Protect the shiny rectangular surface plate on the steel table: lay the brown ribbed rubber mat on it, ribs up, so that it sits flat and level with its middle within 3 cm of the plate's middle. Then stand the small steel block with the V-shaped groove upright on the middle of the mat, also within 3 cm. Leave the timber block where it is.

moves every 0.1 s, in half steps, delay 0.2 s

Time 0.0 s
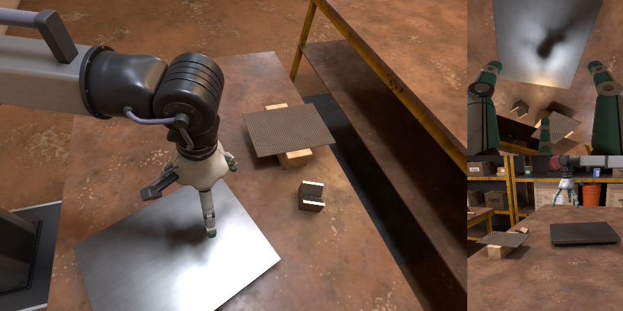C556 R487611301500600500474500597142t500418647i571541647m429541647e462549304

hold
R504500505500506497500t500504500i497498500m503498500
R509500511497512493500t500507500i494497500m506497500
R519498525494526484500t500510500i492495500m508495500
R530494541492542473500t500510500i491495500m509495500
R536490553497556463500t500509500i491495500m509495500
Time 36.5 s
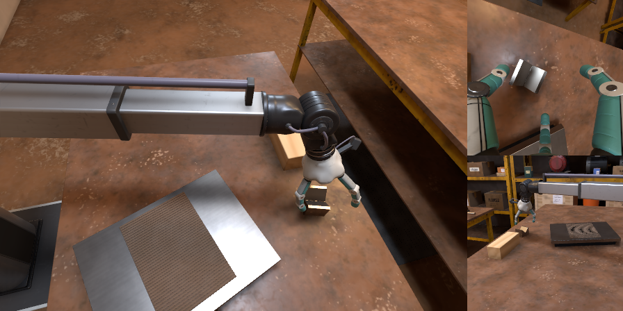C556 R561640317535591480490482402131t500426647i563537647m437536647e514584327

Rt500495500
hold
R501502498
R501514498e501514498
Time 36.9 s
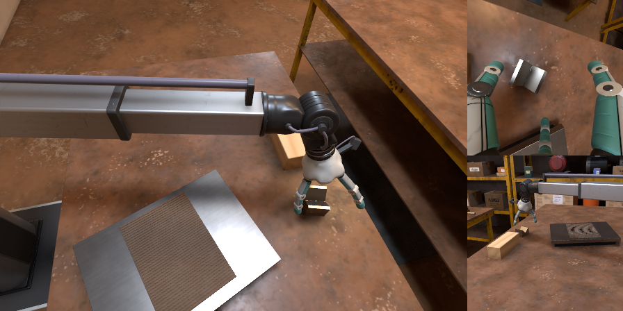C556 R561640317535591480490482402142t500419647i571541647m429541647e514584327

R500532500e501532498
R500550500e503544500
R500560500e507550497
R500562500e507548497
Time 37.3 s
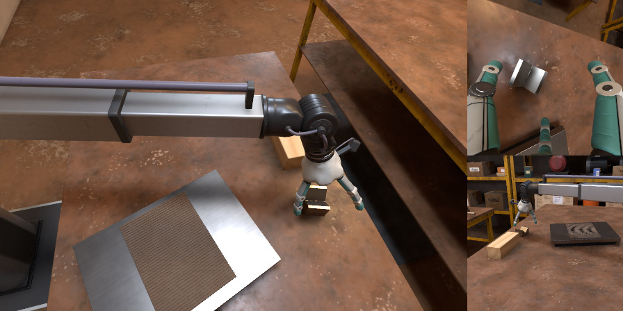C556 R561644317535591480490483402142t500418647i571541647m429541647e514589327

R500560500e504548498
R500556500e500548500
R500546500e493548503
R500530500e493532503
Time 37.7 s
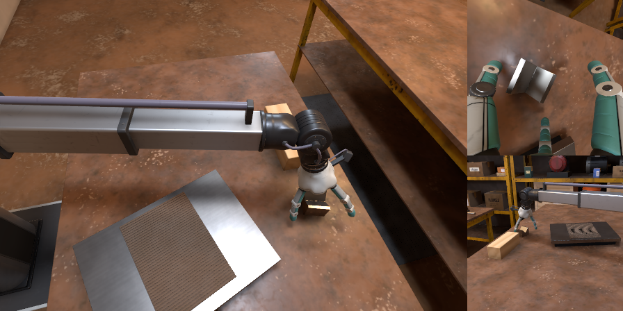C556 R561655317534592481490483402142t500418647i571541647m429541647e515599327

hold
R500498500
hold
hold
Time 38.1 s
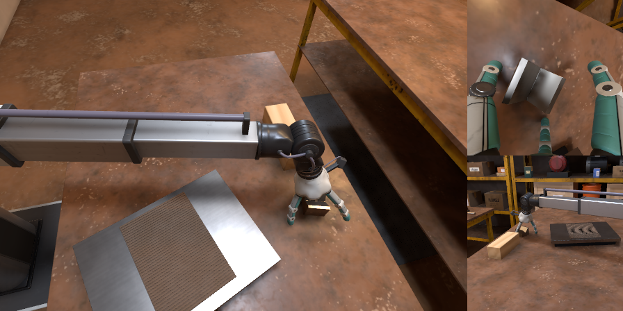C556 R561660317535591480490482402142t500418647i571541647m429541647e514603327

R499500494
R499500487
R499500484
R500500486500498500500
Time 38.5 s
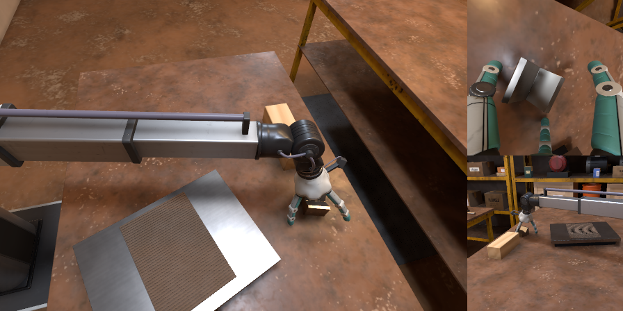C556 R561660316535591480490482402142t500418647i571541647m429541647e514603326

hold
R501500496
hold
Rt500503500i497498500m503498500
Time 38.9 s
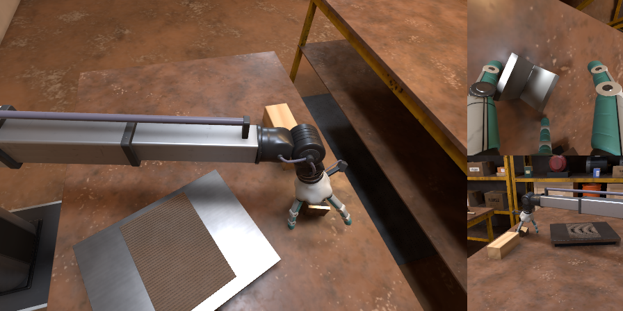C556 R561660314535591480491483402142t500418647i571541647m429541647e514603324

Rt500507500i494497500m506496500
Rt500510499i492495499m509495499
Rt500510499i492495499m509495499
Rt500501500i492495499m509495499
Rt500495501i491495500m509495500
Ri491495500m509495500
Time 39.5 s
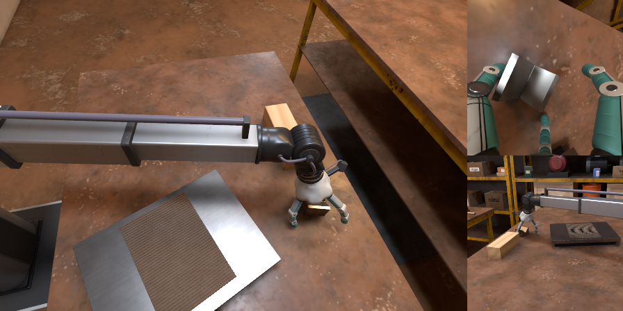C556 R561660314535591480491483402126t500427646i560535647m440535647e514603325

R500500500t500497500i490495500m510495500
Ri490494500m510494500
Ri490494500m510494500
R500500500i490494500m510494500
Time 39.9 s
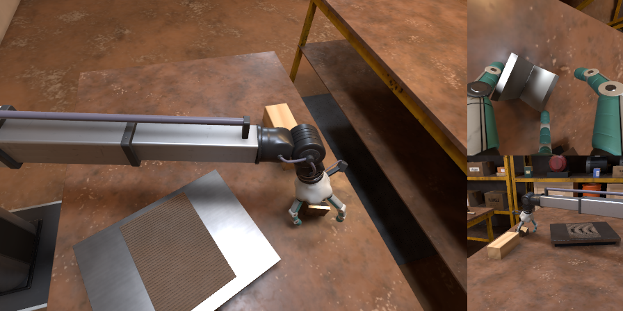C556 R561660314535591480491482402112t500421647i549529646m451529646e514603324

Ri490494500m510494500
Ri490494500m510494500
Ri490494500m510494500
Ri490494500m510494500
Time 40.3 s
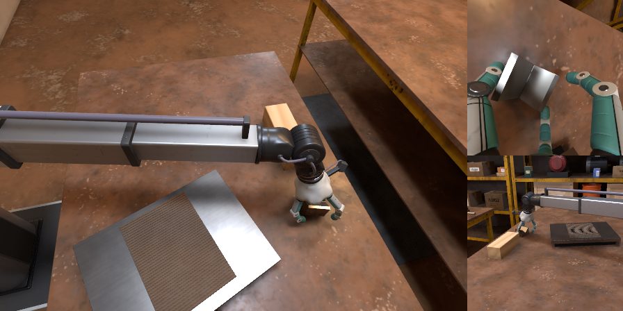C556 R561660314535591480491482402094t500421647i537522647m463522646e514603324

Ri490494500m510494500
Ri490494500m510494500
Ri489494500m510494500
Ri489494500m510494500
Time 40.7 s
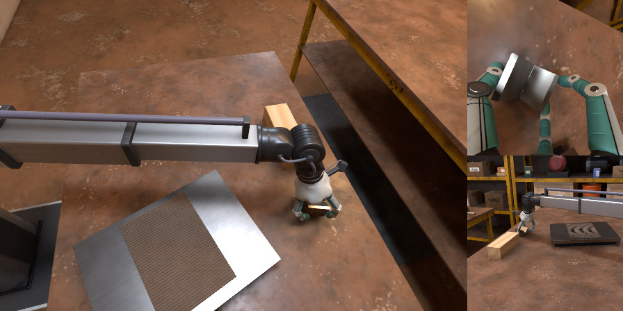C556 R561660314535591480491482402076t500421647i526515647m474515647e514603324

Rt500513501i499499499m501499499
Rt500518501i498498497m503499497
Rt500519501i495496495m505497495
Ri493494495m507495495
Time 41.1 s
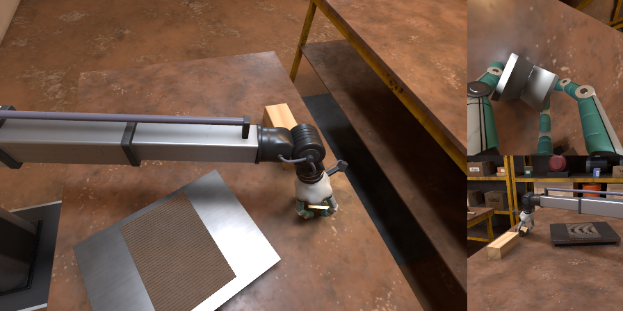C556 R561660314535591480491482402061t500425647i517511647m483510646e514603325

Rt500512501
R498498499m505494497
Ri495493497
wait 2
Rt500520502i489489493m510490494
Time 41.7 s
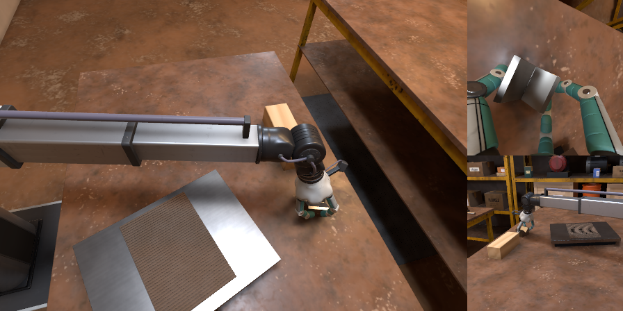C556 R561660314535591480491482402057t500429646i515512644m485512644e514603325

Rt500529501i481484486m519485487
Rt500531501i480484486m520485487
Ri485484488m515485488
Rt500531500i491483490m510484491
R497498500i492483491m509484491
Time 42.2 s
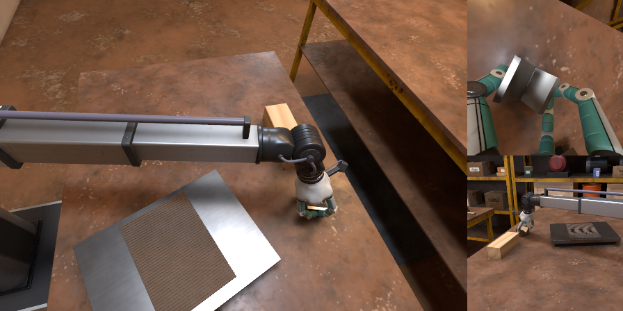C556 R561660314535591480491482402049t500430646i507512642m492511642e514603324

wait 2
R497494500i493482492m508483492
R497484500e500486500
R497474500e500476500
R497474500t500530501i494481492m508483491e500478500
hold
R497488500
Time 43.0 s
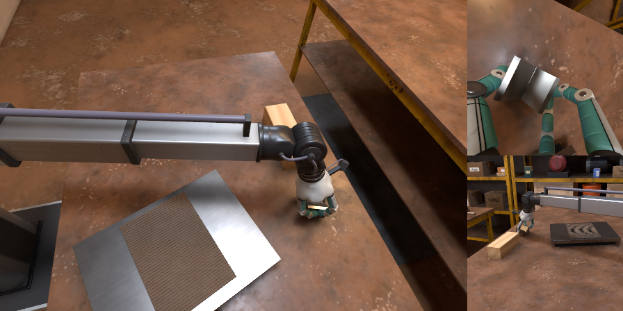C556 R561657314535591479491481402049t500431646i507512642m492512643e514600325

Re500500497
R496492502t500529501i496481492m507482491e500502497
Re500508497
Re500508497
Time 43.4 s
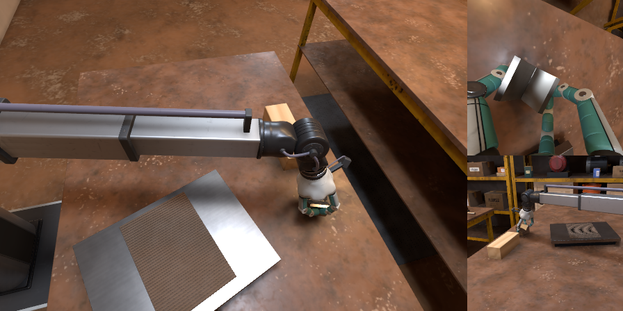C556 R561655314535591479491481402049t500431646i507512643m492511643e514598325

R497498500506500499500i497480492e501508496
Re501508496
R497492500m506482492
R497476500i498480493e502486501
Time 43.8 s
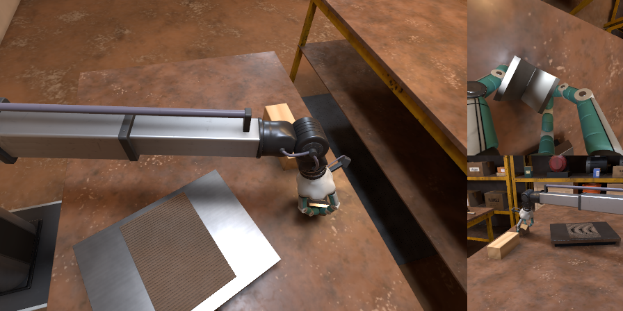C556 R561655314535591480491482402049t500430646i507512643m492511643e514599324

R497458500e497468505
R497444500t500528501i499480493m505482492e495456504
R497440500e495450504
R496446499e496456502
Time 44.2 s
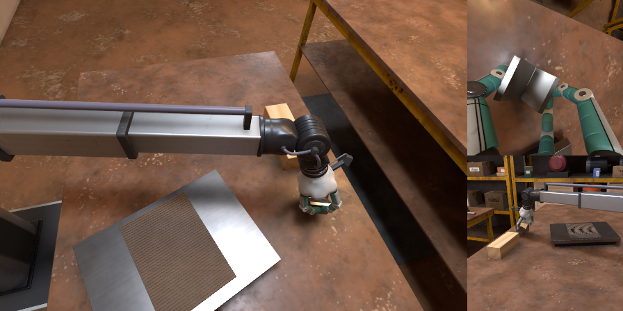C556 R561650314536591480491482402049t500430646i507512643m491511643e514592325

R496458499i500480493m504481492e503466500
Re503486500
R497494500
Ri501480494m503481493
